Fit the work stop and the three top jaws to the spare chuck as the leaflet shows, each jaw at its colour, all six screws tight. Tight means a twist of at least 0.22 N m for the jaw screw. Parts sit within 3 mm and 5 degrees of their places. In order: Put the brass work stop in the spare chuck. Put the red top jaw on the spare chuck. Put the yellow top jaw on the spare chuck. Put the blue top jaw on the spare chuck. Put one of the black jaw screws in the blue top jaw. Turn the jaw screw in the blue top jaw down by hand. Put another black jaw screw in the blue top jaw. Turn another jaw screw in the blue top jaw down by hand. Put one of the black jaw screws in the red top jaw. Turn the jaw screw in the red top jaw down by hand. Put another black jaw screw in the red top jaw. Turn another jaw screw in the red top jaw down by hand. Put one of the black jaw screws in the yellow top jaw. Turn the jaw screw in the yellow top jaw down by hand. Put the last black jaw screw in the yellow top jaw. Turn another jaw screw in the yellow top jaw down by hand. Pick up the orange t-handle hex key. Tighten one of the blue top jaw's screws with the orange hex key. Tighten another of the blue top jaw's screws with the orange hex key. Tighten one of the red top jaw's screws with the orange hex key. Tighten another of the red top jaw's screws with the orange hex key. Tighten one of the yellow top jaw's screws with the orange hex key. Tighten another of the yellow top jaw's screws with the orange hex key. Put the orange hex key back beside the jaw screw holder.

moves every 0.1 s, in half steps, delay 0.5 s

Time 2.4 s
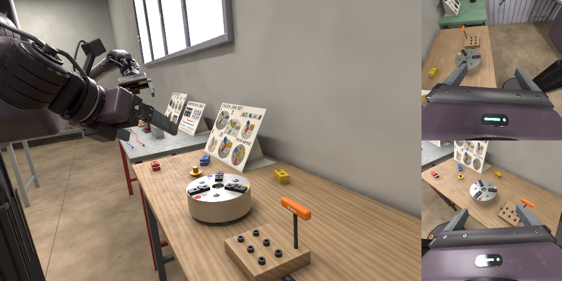C515 R467529373543555571589488455110e359491329 L427521498528553420404510474110e338504574

B534442530
B533444528
B531448526
B528452525
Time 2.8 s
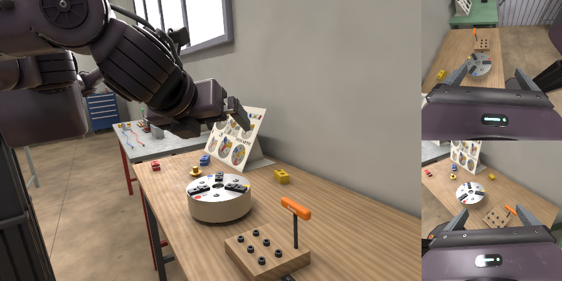C515 R502529367536555575593488465110e394491315 L450521488536553423407510464110e351504557

B525456523
B522461520
B519467516
B515474513
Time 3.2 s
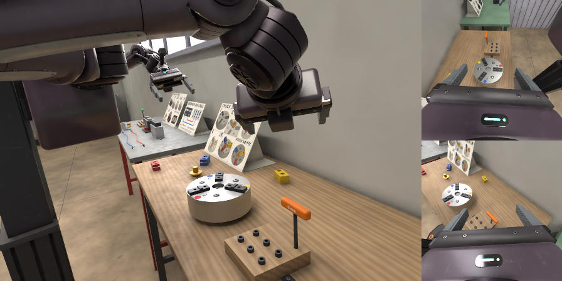C515 R533529365529555578596488473110e431491303 L471520481542553427411510456110e365504540

B511480510
B507487507
B504494503
hold
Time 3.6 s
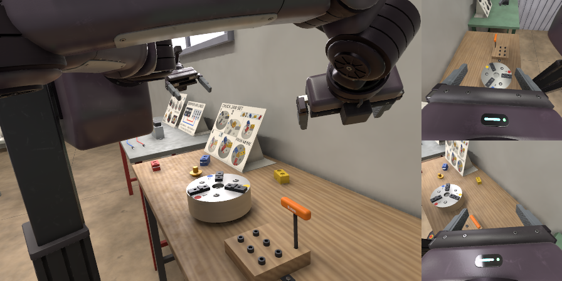C515 R556529366523555580597488480110e459491297 L485520477547553430414510450110e377504529

hold
hold
hold
hold
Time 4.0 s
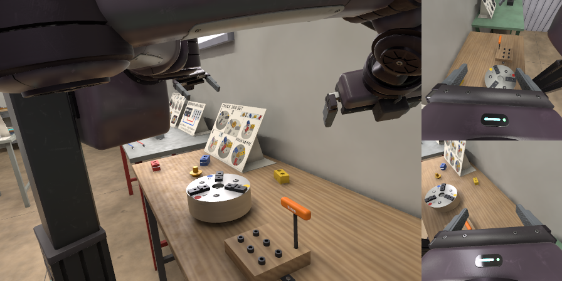C515 R565529367521555581598488483110e472491295 L492521476549553431415510448110e383504523

hold
hold
hold
L492512513500488500460
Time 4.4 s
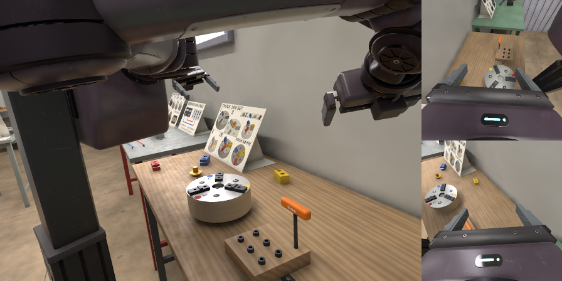C515 R564529367521555581598488483110e473491295 L491520476549553431415510447110e383504524

L488528528500474502460
L481542544498460502460
L475554557498450502500
L472562565498444502460
L473564567498440502460
